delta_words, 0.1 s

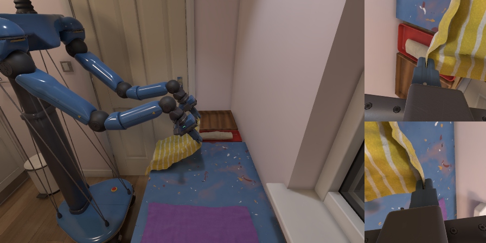R 54 509 738, 59 81 -3, 81 -59 -4, 2. L 67 509 972, 59 81 -3, -81 59 5, 2. Base. Camera 1504, -2 48 87, 100 5 0

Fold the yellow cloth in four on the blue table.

R right 16 down 10 near 1 tipaway 0 open 1 L right 16 down 10 near 1 tipaway 0 open 1 B500500500
